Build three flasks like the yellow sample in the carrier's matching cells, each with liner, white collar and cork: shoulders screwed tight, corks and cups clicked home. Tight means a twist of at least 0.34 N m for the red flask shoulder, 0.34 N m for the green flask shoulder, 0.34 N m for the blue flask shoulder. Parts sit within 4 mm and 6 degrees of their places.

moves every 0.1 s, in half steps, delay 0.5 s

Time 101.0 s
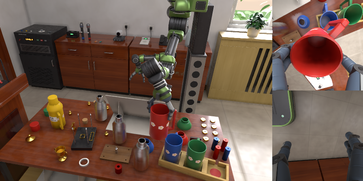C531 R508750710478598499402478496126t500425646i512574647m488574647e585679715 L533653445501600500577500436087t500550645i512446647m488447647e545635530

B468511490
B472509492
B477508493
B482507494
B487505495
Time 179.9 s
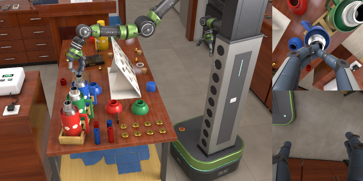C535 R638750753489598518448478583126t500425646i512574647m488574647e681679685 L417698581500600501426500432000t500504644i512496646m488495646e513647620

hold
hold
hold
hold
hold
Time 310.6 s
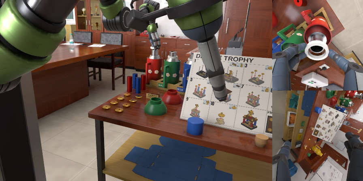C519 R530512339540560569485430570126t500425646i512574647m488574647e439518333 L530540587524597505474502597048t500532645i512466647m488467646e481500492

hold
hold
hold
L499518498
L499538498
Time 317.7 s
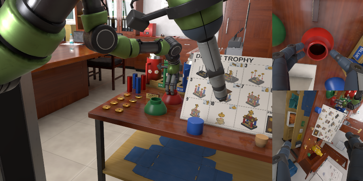C519 R530512339540560569485430570126t500425646i512574647m488574647e439518333 L548585513500600499543500590060t500538645i512461647m488462647e468517452

Lt500501500i500506500m500500499
L499498498500498500500t500495499i500504499m500504499
L498498500500496500500t500482495i500513497m500514497
L498498500500498500500t500469489i500521493m500523494
L498498500t500467486i500525492m500526492
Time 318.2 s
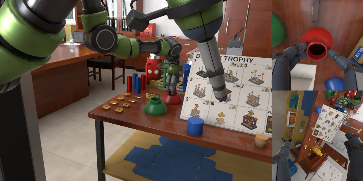C519 R530512339540560569485430570126t500425646i512574647m488574647e439518333 L548585513500600499543500590047t500532645i512468647m488468647e468517452

Lt500468487i500526492m500527492
Li500527491
Lm500528492
L498494500
L498474500500502500500
L498448500
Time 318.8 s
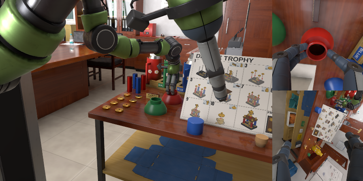C519 R530512339540560569485430570126t500425646i512574647m488574647e439518333 L548585513500600499542500591043t500529644i512469647m488469646e468517452

L498412500
L498384500
L498366500
L498358500
L498356500500500500500
L498356501500498500500
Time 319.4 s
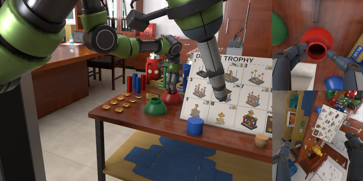C519 R530512339540560569485430570126t500425646i512574647m488574647e439518333 L548582513500600499543500590043t500529644i512469647m488469646e468517451

L497358512500494500500
L494360525500486500500
L489376545500474500500
L486396564500464502500
L483428576500458502500
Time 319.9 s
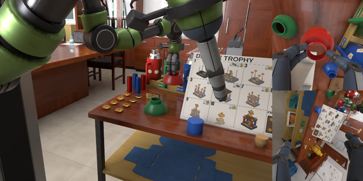C519 R529512339540560569485430570126t500425646i512574647m488574647e439518333 L548557513501600500543500590043t500529644i512469647m488469646e469517452

L483454584500454502500
L481474584500452500500
L481482584500452500500
L481484584500452500500
L481486584502452500500
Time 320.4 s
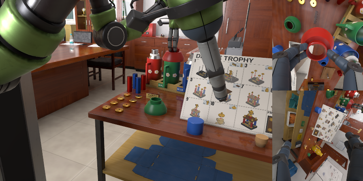C519 R530512339540560569485430570126t500425646i512574647m488574647e439518333 L547530519501600500532499595043t500529644i512469647m488469646e478514459

L481486584502452500500
L481486584502452500500
L481484584502452500500
L480484586502452500500
L481486584502454499500
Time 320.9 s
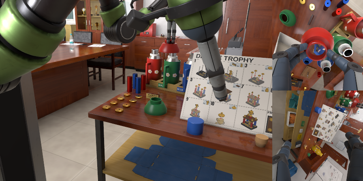C519 R530512339540560569485430570126t500425646i512574647m488574647e439518333 L544524536501600499499501600043t500529644i512469647m488469646e486509470

L481486584500454498500
L481486584500452498500
L481484584500452500500
L481484584502452500500
L481484584502452500500
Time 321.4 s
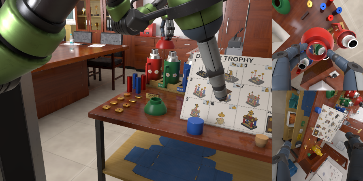C519 R530512339540560569485430570126t500425646i512574647m488574647e439518333 L541522554500600500466500594043t500529644i512469647m488469646e492502481

L481486584502452500500
L481486584502452500500
L481502582500454498500
L483522576500458498500
L484540554500468498500
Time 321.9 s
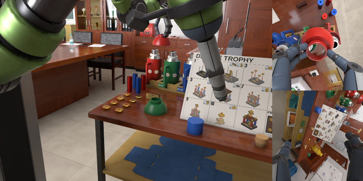C519 R530512339541560569485430570126t500425646i512574647m488574647e439518333 L538519571501600500437500578043t500529644i512469647m488469646e496491494

L488548530
L493538511502492500500
hold
hold
hold
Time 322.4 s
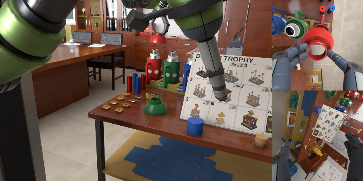C519 R530512339541560569485430570126t500425646i512574647m488574647e439518333 L535519589501600501415500553043t500529644i512469647m488469646e500474509

hold
L496498499
L495498497
L489500487500500498500
L482500473499500498500
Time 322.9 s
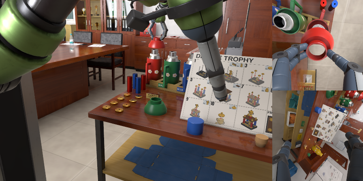C519 R530512339540560569485430570126t500425646i512574647m488574647e439518333 L534526593500600501411500545043t500529644i512469647m488469646e501468512

L477504461497500495500
L475506459
L479530468
L488556481499500498500
L494568492
L497560497
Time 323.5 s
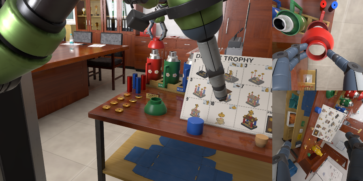C519 R530512339540560569485430570126t500425646i512574647m488574647e439518333 L532527591501600501411501545043t500529644i512469647m488469646e500471511

L498540500t500470489m500528491
L499524498
L497514497
L497510497
L497508497
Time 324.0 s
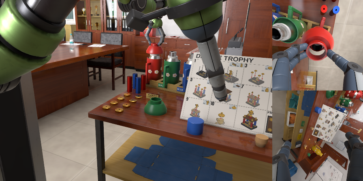C519 R529512339540560569485430570126t500425646i512574647m488574647e439518333 L530536586503600500411503545043t500529644i512469647m488469646e496480506

hold
hold
hold
hold
hold
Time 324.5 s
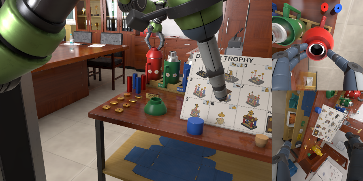C519 R530512339540560569485430570126t500425646i512574647m488574647e439518333 L530541586503600500411503545043t500529644i512469647m488469646e496481506

hold
L497496497
hold
L497496497
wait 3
L499498498
L499502498
L499504498
L497508497
L497510497
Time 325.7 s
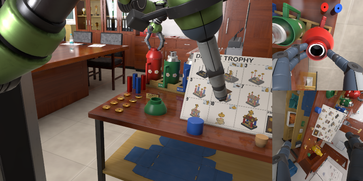C519 R530512339540560569485430570126t500425646i512574647m488574647e439518333 L530541586503600500411503545043t500529644i512469647m488469646e496481506

L497510497
hold
hold
hold
L498500500500540500500
L500500500500578500500
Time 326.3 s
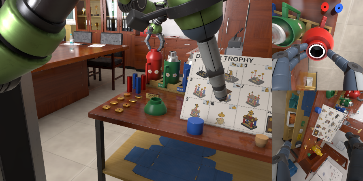C519 R530512339540560569485430570126t500425646i512574647m488574647e439518333 L530543586503600500411503545043t500529644i512469647m488469646e496481506

L500500500500612500500
L498500500500624500500
L498500500502628500500
L500500500502628499500
L500500500502628499500
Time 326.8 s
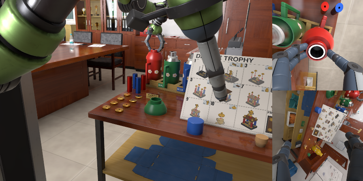C519 R530512339540560569485430570126t500425646i512574647m488574647e439518333 L530543586503600500412503548043t500529644i512469647m488469646e496481506

L500500500500622498500
L500500500502588499500
L498498500500550498500
hold
hold
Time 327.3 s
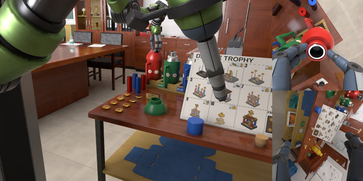C519 R529512339540560569485430570126t500425646i512574647m488574647e439518333 L530544586501600497476503597043t500529644i512469647m488469646e488493498

hold
hold
L497500497500498500500t500484496i500514496m500515496
L497500497500496500500t500499500i500501500m500501500
L497500497500496500500t500501500i500499500m500499500
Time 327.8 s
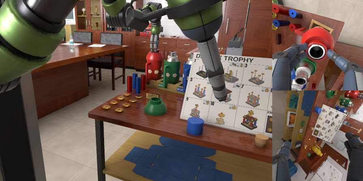C519 R529512339540560569485430570126t500425646i512574647m488574647e439518333 L531544586500600497531503595043t500529644i512469647m488469646e484496496

L496500499500488500500t500502500i500497500m500497500
L496500499500456500500t500503500i500496500m500497500
L497498497502418500500t500506500i500494500m500495500
L497496497502390500500t500507501i500496500
L497494495504376501500t500505501m500498500
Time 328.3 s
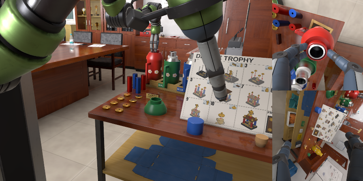C519 R530512339540560569485430570126t500425646i512574647m488574647e439518333 L531544586500600497531503595046t500531645i512468647m488468646e484497496

L497492497503372503500
L499494498503370503500
L498494500503370505500
L498494500501378504500
L497494497501412504500
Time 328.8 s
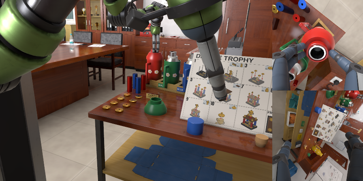C519 R529512339540560569485430570126t500425646i512574647m488574647e439518333 L530544586502600497487503599058t500538645i512463647m488463646e486495496

hold
L497496497
L497496497500496500500
hold
hold
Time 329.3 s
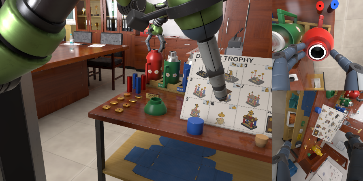C519 R530512339540560569485430570126t500425646i512574647m488574647e439518333 L530544586501600500415501552059t500539646i512463647m488463646e495483504

L500498498500498500500t500495500i500505500m500505500
L502498499500496500500
L502498499500494500500t500495500i500505500m500505500
L500498498500494500500t500495500i500505500m500505500
L499498498500494500500t500495500i500505500m500505500
Lt500500499i500505500m500505500
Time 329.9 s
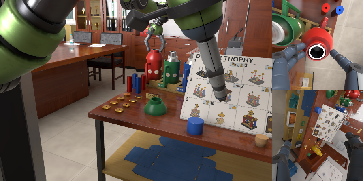C519 R529512339540560569485430570126t500425646i512574647m488574647e439518333 L530543586500600500408500540059t500539646i512463647m488463646e498478507

Lt500494499i500504499m500504499
L497500497500508500500t500481495i500513497m500513497
L496500499500544498500t500469489i500522493m500521493
L498500500499584498500t500466486i500525491m500525492
L499498498500616500500t500467487i500526491m500525492
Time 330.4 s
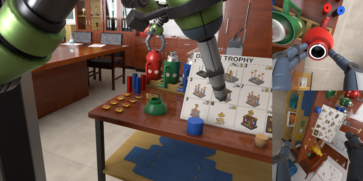C519 R530512339540560569485430570126t500425646i512574647m488574647e439518333 L531544586500600500407500537047t500533646i512469647m488469647e499476508

L499498498500630500500i500527491
L499498498502634500500m500526492
L499498498502636499500
L499498498502636499500
L496498499502628499500
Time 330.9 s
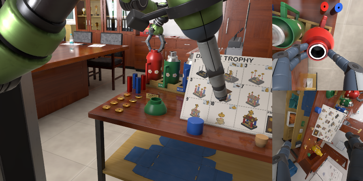C519 R530512339540560569485430570126t500425646i512574647m488574647e439518333 L531544586501600499415501553043t500531644i512470646m488471646e497481505

L496498501502592499500
L498498501502552499500
hold
hold
hold
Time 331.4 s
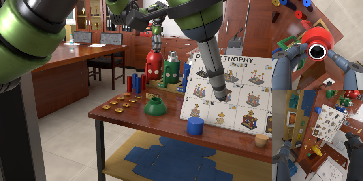C519 R530512339540560569485430570126t500425646i512574647m488574647e439518333 L531544586500600499491501600043t500530644i512470646m488471646e487495496

hold
Lt500483496i500514497m500514497
L497498497500496500500t500499500i500501500m500501500
Lt500501500i500499500m500499500
L499498498500488500500t500502500i500498500m500497500
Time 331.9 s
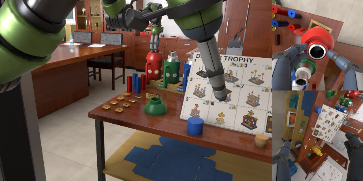C519 R530512339540560569485430570126t500425646i512574647m488574647e439518333 L531544586500600500532501595043t500530644i512470646m488471646e483498494

L499498498500456500500t500503500i500497500m500497500
L499498498500418500500t500505500i500494500m500494500
L497498497502388500500t500506500
L496496499502376500500
L498496500502372500500t500501501
L498494501502372500500
L498494500501370502500
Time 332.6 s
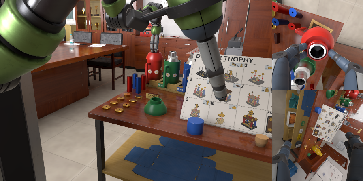C519 R529512339540560569485430570126t500425646i512574647m488574647e439518333 L531544586500600499524501597049t500534645i512468647m488468646e484497495

L496494499501378502500
L494494499501412502500
L494494499501450502500
L496496499500482500500
hold
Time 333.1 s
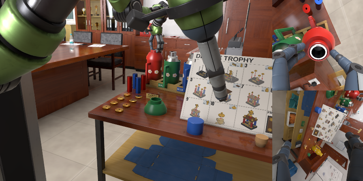C519 R530512339540560569485430570126t500425646i512574647m488574647e439518333 L531544586501600499445501584059t500539645i512463647m488463646e492490499

hold
L497498497
hold
hold
hold
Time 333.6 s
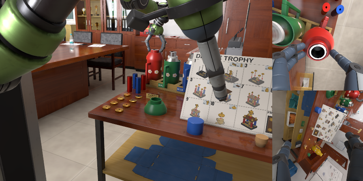C519 R530512339540560569485430570126t500425646i512574647m488574647e439518333 L531544586500600500408500540059t500538646i512463647m488463646e498477507

L497498497500498500500t500495500i500505500m500505500
L497498497500496500500
L497498497500494500500t500495500i500505500m500505500
L497496497500494500500t500494500i500505500m500505500
L497496497500494500500i500505500m500505500
L499496498500494500500t500500499i500505500m500505500
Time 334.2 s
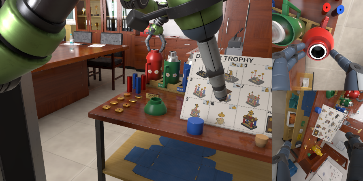C519 R530512339540560569485430570126t500425646i512574647m488574647e439518333 L531544586500600500408500540059t500538646i512463647m488463646e498477508

L499498498500498500500t500494498i500504499m500504499
L499500498500508500500t500480494i500513497m500513497
L499500498500544500500t500468488i500521493m500521493
L499498498500584500500t500466486i500525492m500525492
L497498497500616500500i500526492m500526492
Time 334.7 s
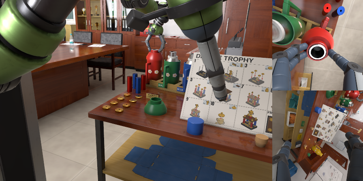C519 R530512339540560569485430570126t500425646i512574647m488574647e439518333 L530544586500600500407500537047t500532646i512469647m488469647e499476508

L497498497502632500500
L497498497502636500500t500468488
L498498500502636499500
L498498500502634499500
L498498500502628499500
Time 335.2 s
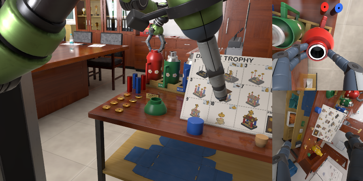C519 R530512339540560569485430570126t500425646i512574647m488574647e439518333 L531544586500600499415501553043t500530644i512470646m488470646e497480506

L498498501502592499500
L498498500502552499500
hold
hold
hold
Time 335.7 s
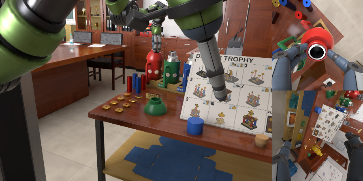C519 R529512339540560569485430570126t500425646i512574647m488574647e439518333 L531544586499600499492501600042t500530644i512470647m488470646e487495495

hold
Lt500483496i500514497m500514497
L496498499500498498500t500499500i500501500m500501500
L496498499500496498500t500501500i500499500m500499500
L496498499500488500500t500502500i500497500m500497500
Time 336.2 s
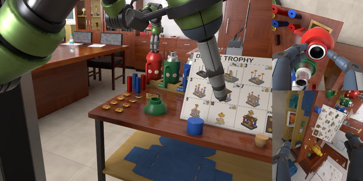C519 R530512339540560569485430570126t500425646i512574647m488574647e439518333 L531544586499600500532500595042t500530644i512470647m488470646e483498494

L499498498500454500500t500503500i500496500m500496500
L499498498500418500500t500505500i500493500m500494500
L499498498500388500500t500506500i500495500
L496496499502376500500t500506500
L498494500501372502500t500502501
L498494501501372502500
L498494500501372502500
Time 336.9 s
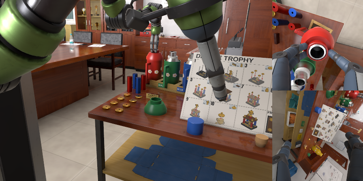C519 R529512339540560569485430570126t500425646i512574647m488574647e439518333 L531544586500600499524501597049t500534645i512467647m488467647e484498494

L496494499501378502500t500499500
L496494499501412502500
L496494499501450502500
hold
L497496497
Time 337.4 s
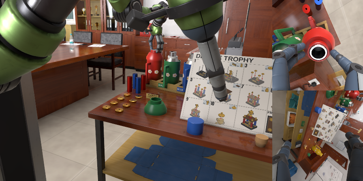C519 R530512339540560569485430570126t500425646i512574647m488574647e439518333 L531544586500600499445501583060t500540646i512463647m488463647e492490499

hold
hold
L497498497500498498500t500495500i500505500m500505500
L496498499499496498500
L496498499499494498500t500495500i500505500m500505500
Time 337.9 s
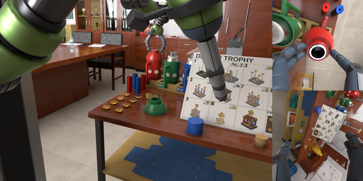C519 R530512339540560569485430570126t500425646i512574647m488574647e439518333 L531544586499600500409499540059t500539646i512463647m488463647e499477508

L496496499500494498500t500495500i500505500m500505500
L499496498500494498500t500495500i500505500m500505500
Lt500499500i500505500m500505500
L499498498t500494499i500504499m500504499
L497500497500508500500t500481495i500513497m500513497
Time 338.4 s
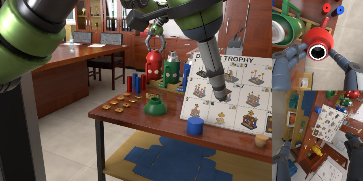C519 R530512339540560569485430570126t500425646i512574647m488574647e439518333 L530544586500600500408500539051t500535646i512466647m488466647e498477508

L499500498500544500500t500469488i500522493m500522493
L499500498500584500500t500466486i500525492m500525492
L499500498500616500500t500467486i500527491m500526491
L497500497502632500500t500468487m500527491
L497500497502636500500
